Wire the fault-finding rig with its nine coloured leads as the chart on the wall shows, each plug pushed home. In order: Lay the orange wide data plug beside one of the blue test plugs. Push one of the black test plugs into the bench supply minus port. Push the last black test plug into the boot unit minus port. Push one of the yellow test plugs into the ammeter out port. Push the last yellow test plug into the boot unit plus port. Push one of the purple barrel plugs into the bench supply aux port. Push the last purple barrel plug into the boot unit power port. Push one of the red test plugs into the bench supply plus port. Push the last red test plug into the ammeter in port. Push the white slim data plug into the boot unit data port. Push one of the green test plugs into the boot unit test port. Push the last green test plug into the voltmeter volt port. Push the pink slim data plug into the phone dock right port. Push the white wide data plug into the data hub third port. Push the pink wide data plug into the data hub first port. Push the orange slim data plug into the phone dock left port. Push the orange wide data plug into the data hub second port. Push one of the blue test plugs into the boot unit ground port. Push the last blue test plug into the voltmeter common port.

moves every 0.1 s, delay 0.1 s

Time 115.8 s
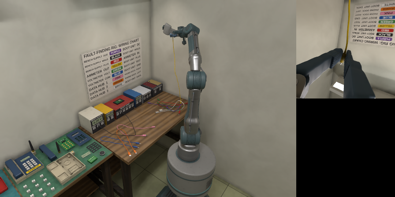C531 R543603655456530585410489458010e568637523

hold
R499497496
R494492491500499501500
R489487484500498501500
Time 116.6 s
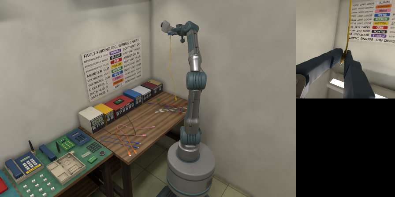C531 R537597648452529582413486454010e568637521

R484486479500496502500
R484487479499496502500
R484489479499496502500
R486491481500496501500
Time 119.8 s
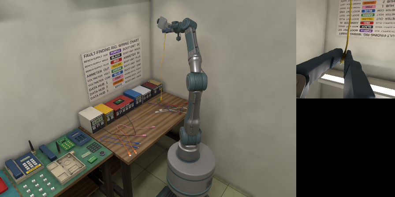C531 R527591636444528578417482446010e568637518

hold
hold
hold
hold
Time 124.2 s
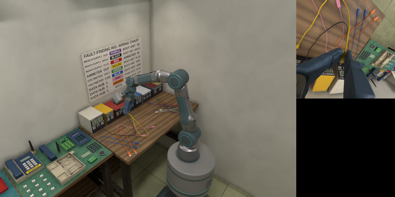C531 R451735577478595479449471419010e536645542

R472541528496506497500
R471540529498506501500
R470539531499505503500
R470536532499505503500
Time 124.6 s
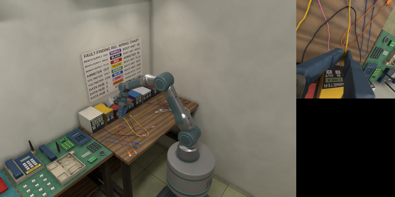C531 R440751587481595474442468425010e523653553

R474528527
R480520520
R489509511
R497501504501501501500
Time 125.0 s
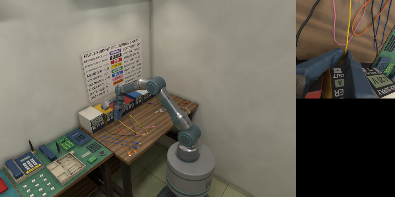C531 R428765598479594473439466428010e512666563

hold
hold
hold
hold
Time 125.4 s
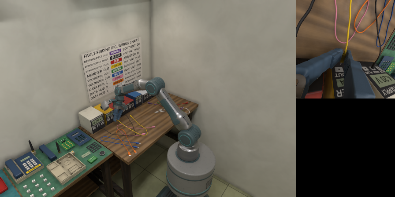C531 R428765599478594474439466429010e511666564

R501498500
R501498501
hold
hold
hold
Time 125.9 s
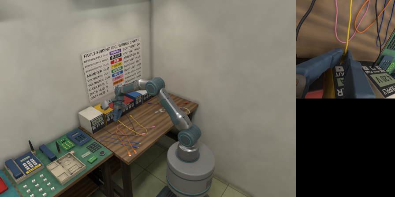C531 R428765600478594474439466429010e511667564

R500499500
R498499502
R497499503500500501500
R497499503500500501495
R497499503
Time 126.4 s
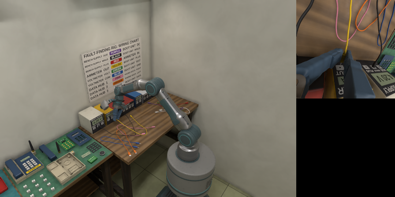C531 R426765601477594474439466429010e510668565

R497499503
R497499503
R497498503
R495498504
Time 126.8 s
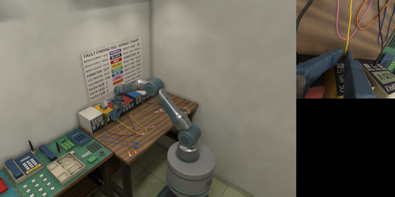C531 R425765602478594474439466429009e509669566

R493499506501500501500
R500499500500500500500
R500500500501500501500
hold
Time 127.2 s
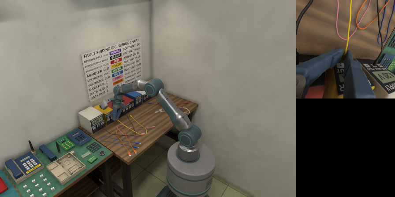C531 R425765602478594473439466429009e509670566

R500498500
hold
hold
R500496499502500502500
R500496498
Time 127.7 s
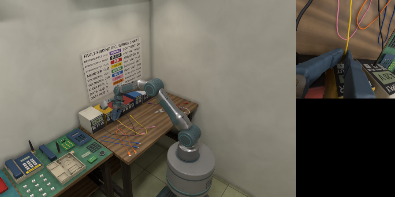C531 R425766602478594474439466429009e509669566

hold
hold
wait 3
R502498499
hold
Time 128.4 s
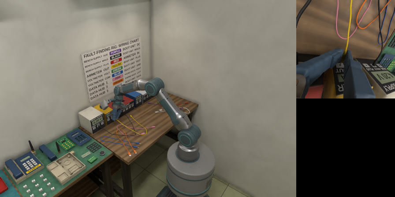C531 R425765602477594475439466428009e510668565

hold
hold
R500499500
R500499501
R500500501
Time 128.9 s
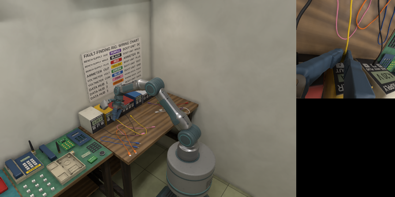C531 R425765602477594475439466428009e510668565

R499499501
R499499501
R498499501500500500500
hold
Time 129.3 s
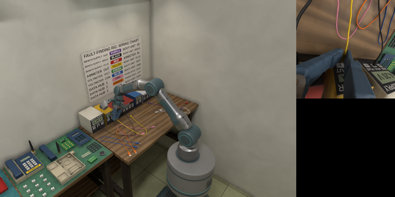C531 R425765602477594475439466428009e510668565

R499499501
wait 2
R499500501
R498500500
R498499500
hold
R499497501
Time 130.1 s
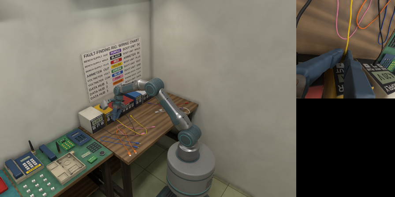C531 R425765602477594475439466428009e509669565

hold
R499496502
R500496502
R500497502
R501498503
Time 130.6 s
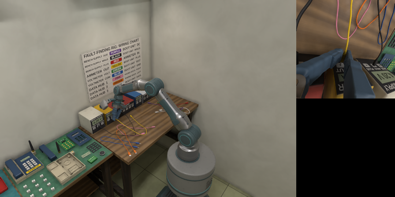C531 R425765602477594474439466428009e509669565

R500499503
R500500502
hold
R499500501
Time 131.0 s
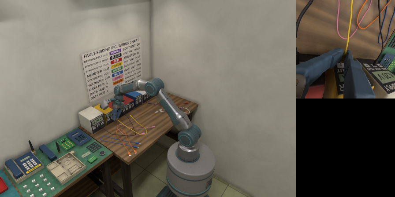C531 R425765602477594475439466428009e510669566

R498501500
R497500499
R497499499
R497498499
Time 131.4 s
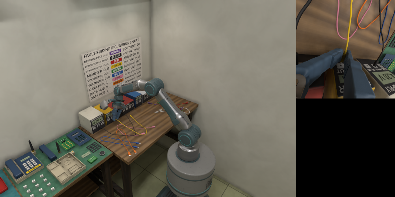C531 R425766602477594475439466428009e509669566

R497497499
R497495499
hold
R498495500
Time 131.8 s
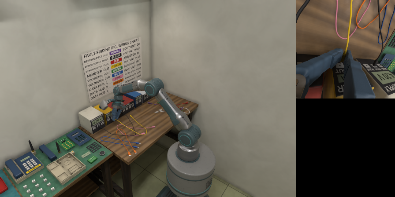C531 R424765602478594475439466429009e509669565

R499497501
hold
R500499501501500500500
R499499501
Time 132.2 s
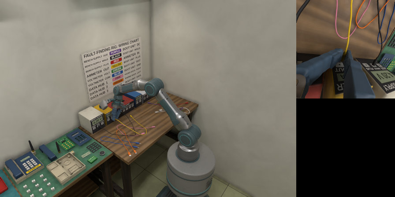C531 R424765602478594475439466428009e509669565

R499498502
R498498502
hold
hold
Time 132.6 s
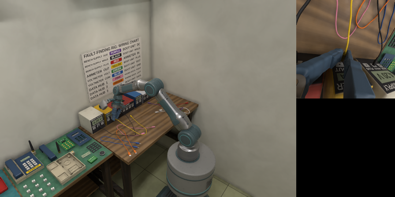C531 R424765602478594475439467428009e509669565

R498498502
hold
R499499503
R500499503
hold
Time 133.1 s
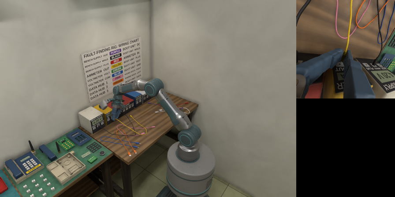C531 R424764602478594475439467428009e509669565

R501498503
R501499504
R502499504
R502498504
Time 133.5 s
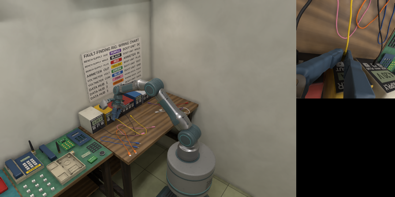C531 R425765602478594475439466428009e509669566

R501498503
hold
R500499502
R499499502
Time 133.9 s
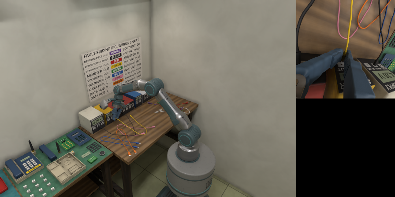C531 R425765603478594475439466428009e509669566

R499500501
R499500502
R500499502
R500498502
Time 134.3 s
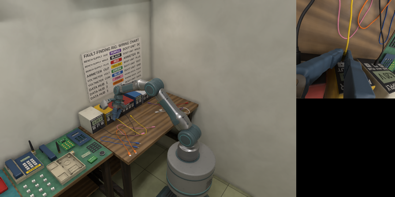C531 R425765603478594475439467428009e509669566

hold
R499497501
R499498501
R499499501500500501500
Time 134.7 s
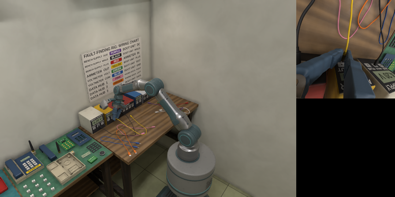C531 R425765603478594475439467428009e509669566

R498501500
R498501499
R497502499
R497501499
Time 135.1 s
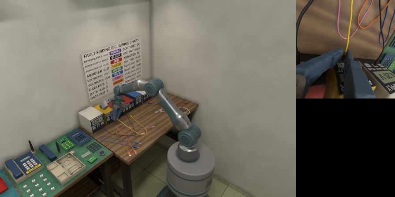C531 R425766603478594474439466428009e509670566

R497499499
R497498499
R498499499
R499499500501500501500
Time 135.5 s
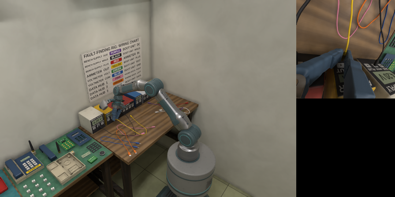C531 R424766602478594475439466428009e509670566

R500499501
R500498502501500500500
R499498502
hold
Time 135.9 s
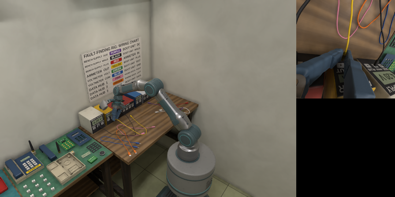C531 R424766602478594475439467428009e509670566

hold
R498499502
hold
R497499502
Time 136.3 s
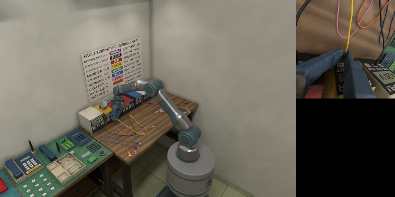C531 R424765602478594475439467428009e508670566

hold
R498500500
hold
R499498499
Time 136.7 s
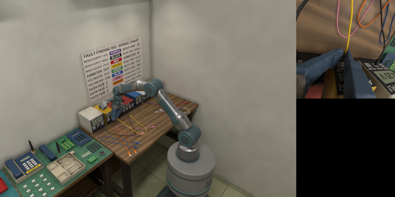C531 R424766603478594475439467428009e508670566

R499498500500500500500
R499498501
R499498501500500500500
R498498501
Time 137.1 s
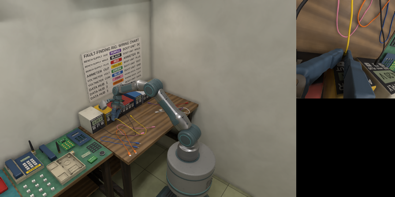C531 R423765603479594475439467428009e508671566

R498499501500500500500
hold
R499499502500500500500
hold
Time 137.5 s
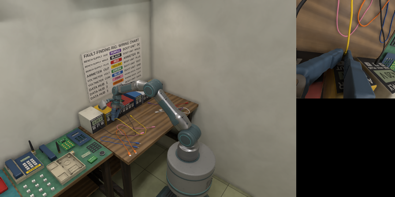C531 R423766603479594475438467428008e507671566

R499498501500500500500
R499498501
R499499501500500500500
R499499501
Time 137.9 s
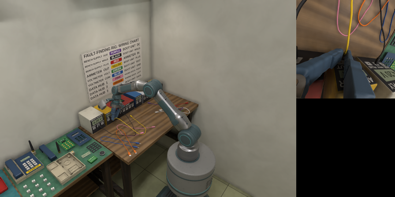C531 R422765604480595474438467428008e506672567

R499499501500500500500
R499499501
R498499502
hold
R497499503500501500500
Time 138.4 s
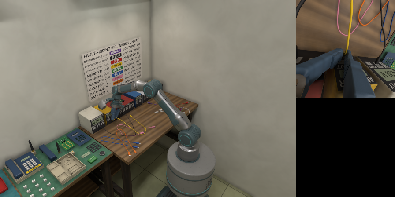C531 R422765604480595475438467428008e506672567

R498499502501501501500
R498498502501501501500
R498498502501501501500
R501499500500500500500
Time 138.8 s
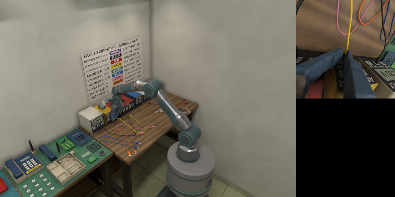C531 R422765604478595476438468429008e507672567

hold
hold
hold
hold
R512488491
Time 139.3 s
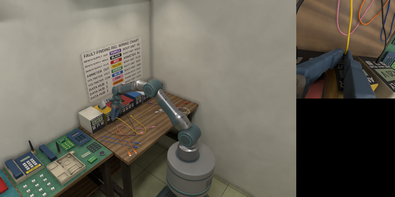C531 R422766604479595476438468429008e507672567

R525477486500501500500
R540465494500506501500
R549462509499511500500
R555467523498516500500
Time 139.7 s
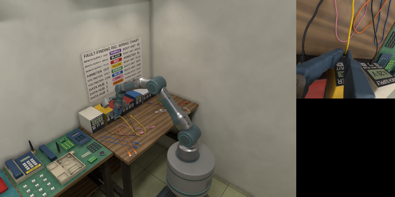C531 R431758601477594477436467431008e516662562

R558478531498519500500
R560489535499522501500
R560497535499523501500
R560507535500522500500
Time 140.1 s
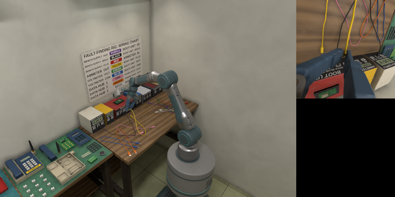C531 R455748613469593482420464452008e533651559

R559517535500521500500
R554529531500518500500
R546537526500514500500
R531538517501508499500
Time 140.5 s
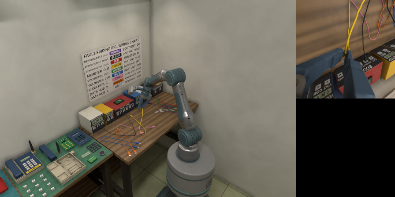C531 R479755627463592491410462478008e544649562

R517534509501503499500
R506525502
R502517499
R501512496
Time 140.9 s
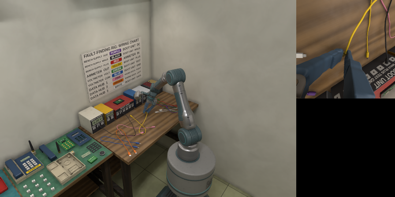C531 R488769632463593494409462485008e545652569

R501510495
R501512495
R501513495
hold
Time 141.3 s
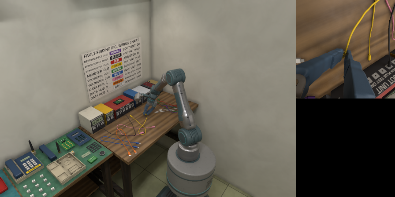C531 R488772631462592495409462484008e545652569

hold
hold
hold
hold
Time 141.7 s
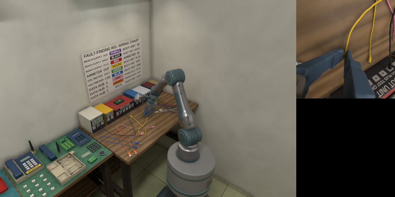C531 R488774630462592494409462484007e544653569

hold
R501502500
R500499499500500500506
hold
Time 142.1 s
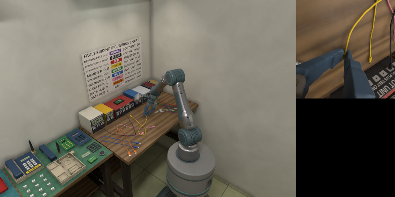C531 R488774630462592494409462484007e544653569

hold
hold
hold
hold
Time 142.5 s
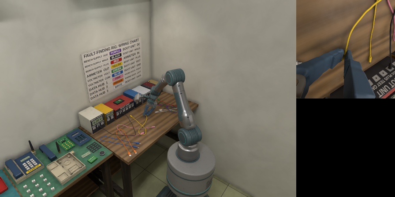C531 R488774630462592494409462484009e544653569

R500499499500500500504
R499498499
R499497499500500500506
R499494499
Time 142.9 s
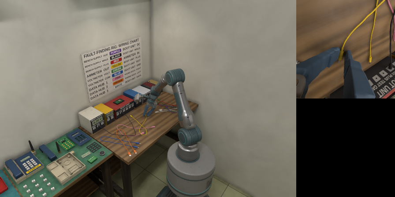C531 R488774630462592494409462484022e544653569

R500489499499501499508
R502485499
R503483500
R503488500
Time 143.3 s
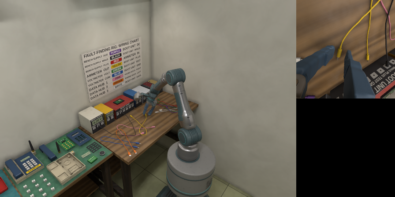C531 R488769630463593494409462485032e545652568

hold
hold
hold
hold
hold
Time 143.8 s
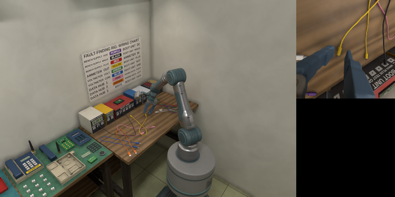C531 R489767630463593493409462485032e546651567

hold
R499499498
hold
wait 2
R502505498500498501481
